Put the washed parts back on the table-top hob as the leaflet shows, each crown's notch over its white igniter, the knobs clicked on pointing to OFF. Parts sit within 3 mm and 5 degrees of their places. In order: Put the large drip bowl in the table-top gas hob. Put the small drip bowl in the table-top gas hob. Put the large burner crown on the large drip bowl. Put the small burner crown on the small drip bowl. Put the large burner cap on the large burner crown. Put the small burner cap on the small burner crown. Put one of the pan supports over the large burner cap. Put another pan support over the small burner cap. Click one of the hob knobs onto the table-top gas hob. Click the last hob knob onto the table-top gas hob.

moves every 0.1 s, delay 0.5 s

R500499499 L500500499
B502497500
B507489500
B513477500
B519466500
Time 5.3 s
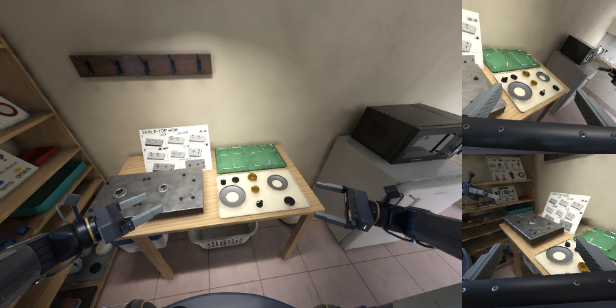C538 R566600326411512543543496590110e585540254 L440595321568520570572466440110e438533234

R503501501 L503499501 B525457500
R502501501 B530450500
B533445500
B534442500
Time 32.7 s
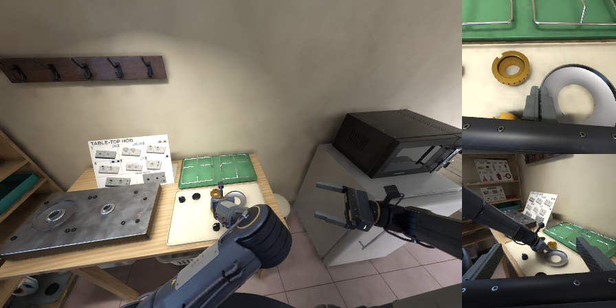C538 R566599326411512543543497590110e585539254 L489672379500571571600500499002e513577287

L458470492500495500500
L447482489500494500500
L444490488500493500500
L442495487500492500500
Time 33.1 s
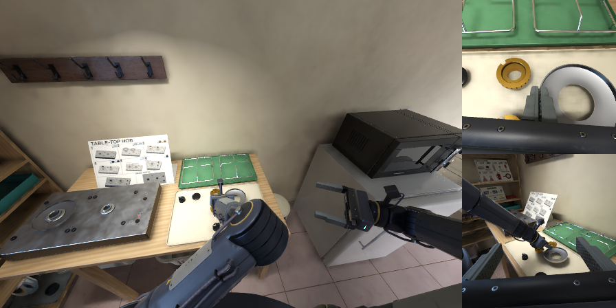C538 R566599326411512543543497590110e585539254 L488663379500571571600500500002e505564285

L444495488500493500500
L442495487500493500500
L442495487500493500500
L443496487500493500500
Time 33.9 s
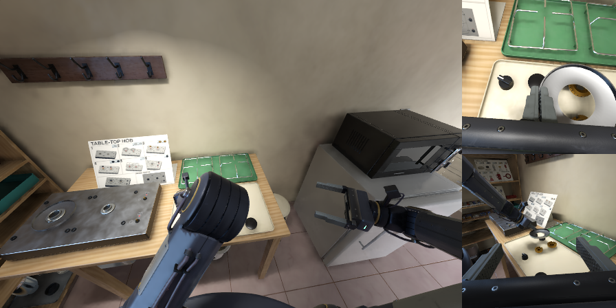C538 R566599326411512543543497590110e585539254 L447651371488571569599500517002e488552291

L443495487500493500500e466496513
L444495487500493500500e465497512
L444495488500493500500e464499511
L443495487500493500500
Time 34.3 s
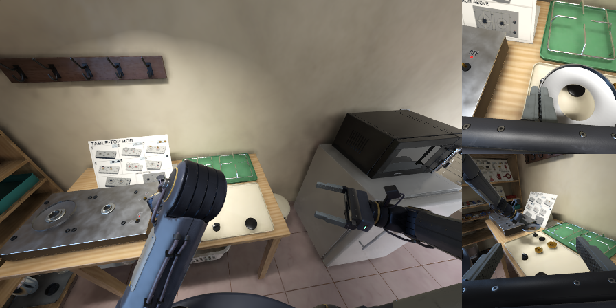C538 R566600326411512543543497590110e585540254 L423649367481571568596500527002e477551298

L443496487500493500500
L443496487500493500500
L444495487500493500500e466505507
L444495487501493500500e468508507
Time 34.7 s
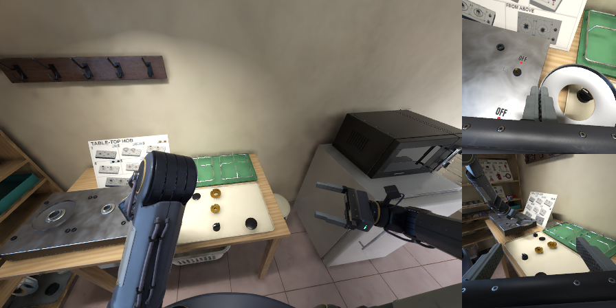C538 R566600326411512543543497590110e585539254 L400648362474571566593500537002e462549303

L443495487501492500500e468509507
L445496487500493500500e469510507
L447496487500493501500e470512508
L453501489500494501500e473515509
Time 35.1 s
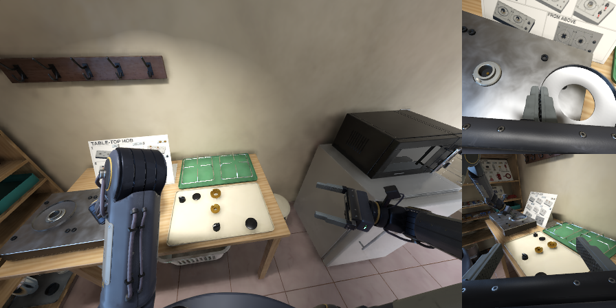C538 R566600326411512543543497590110e585539254 L376646357468571563589500545002e447550305

L462505491500495500500e476516509
L476510493e483515508
L492511497
L499508499
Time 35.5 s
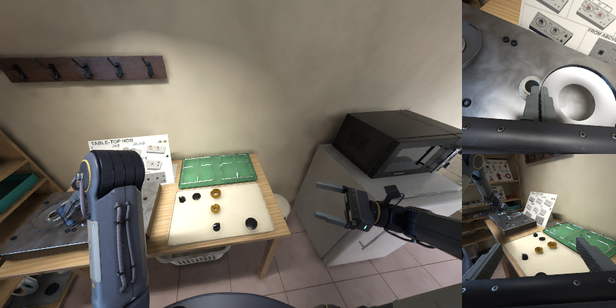C538 R566599326411512543543497590110e585539254 L353644352462571559584500555002e433554309

hold
hold
hold
hold
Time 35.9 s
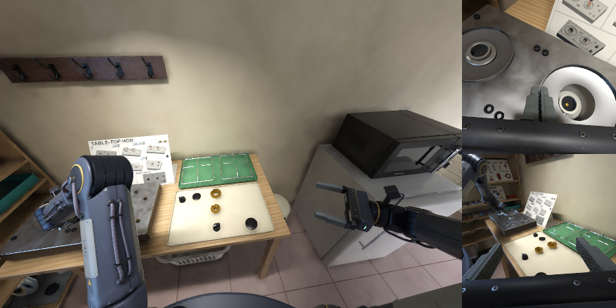C538 R566599326411512543543497590110e585539254 L339647349459571557581500559002e426560312

hold
L501499499
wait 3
L500503499
L500507500
L500509500
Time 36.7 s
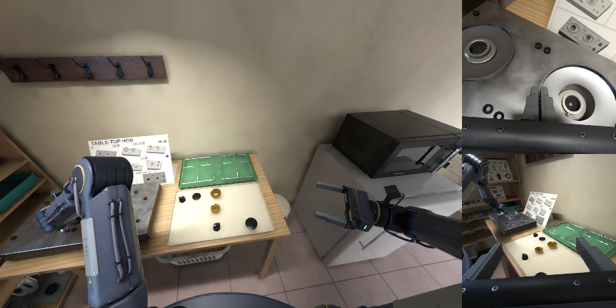C538 R566599326411512543543497590110e585539254 L339649349458571557581500559002e426560312

L500509499
L500508498
L500507499
L500507499
L500506499500500500518
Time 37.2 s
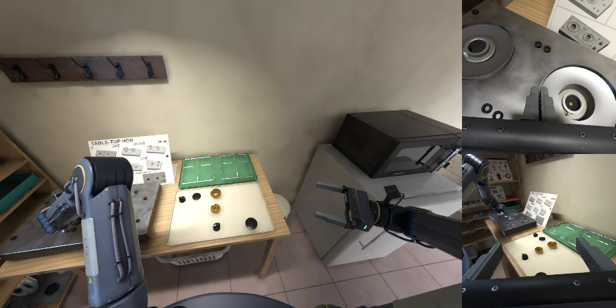C538 R566599326411512543543497590110e585539254 L339651349458571557581500559002e425562313

L500504499
hold
hold
hold
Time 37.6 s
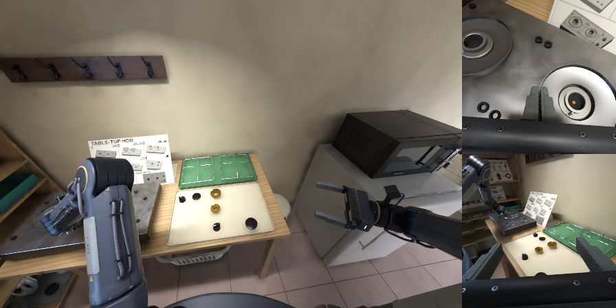C538 R566599326411512543543497590110e585539254 L339654349458571557581500559002e424564315

hold
hold
hold
L501491499
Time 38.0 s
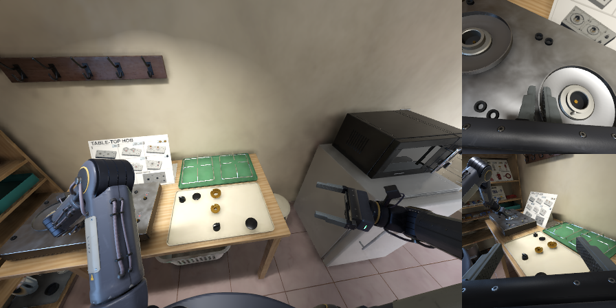C538 R566599326411512543543497590110e585539254 L339656349458571557581500559020e424565315

L504483500500501500503e506490494
L515478504501506500500e511484491
L529480509501511500507e515481488
L541486513500515500500e516482488
L548494516500518500504e516486491
L550498517501519500500e514489493
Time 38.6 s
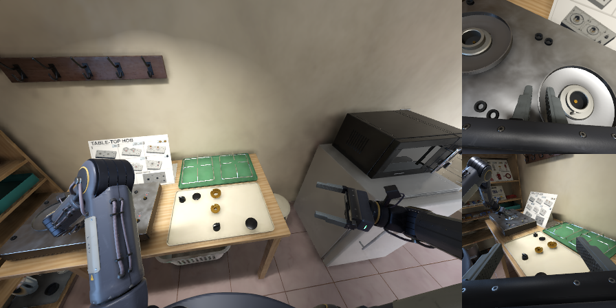C538 R566599326411512543543497590110e585539254 L340654349458571557581500559020e425562314

L549500515501519500503e513491493
L551499516500520500500e513492494
L551499515500519500504e512493495
L551499515501519500500e512494495
